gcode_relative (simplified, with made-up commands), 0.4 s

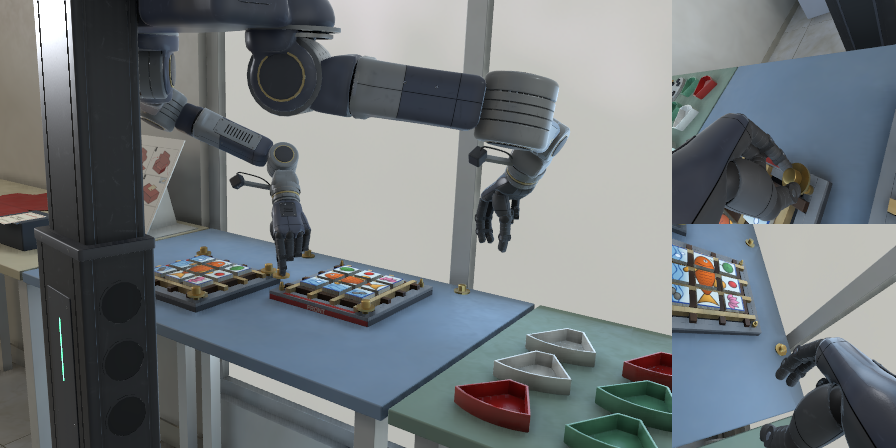R 545 -248 174, 0 -1 -100, 50 87 -1, 50, tips 15 14 125, 24 78 125, 7 79 126, -10 40 66, -21 39 60. L 339 126 70, -1 -1 -100, 52 86 -1, 4, tips 15 -33 124, 16 -60 125, 6 -45 63, -10 -42 56, -22 -42 51. Base. Camera -534 -953 491, 67 71 -23, 73 -68 2

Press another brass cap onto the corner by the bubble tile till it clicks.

T1 G91 G1 X0.0 Y0.0 Z0.0 A0.0 B0.0 C0.0 S49.9
T2 G91 G1 X3.2 Y3.5 Z-8.7 A0.0 B-0.2 C0.6 S0.0
T2 M100 (thumb) 0.0 5.8 2.0
T2 M100 (index) -0.8 -4.4 2.2
T2 M100 (middle) 0.1 0.0 2.1
T2 M100 (ring) 0.6 -0.7 0.6
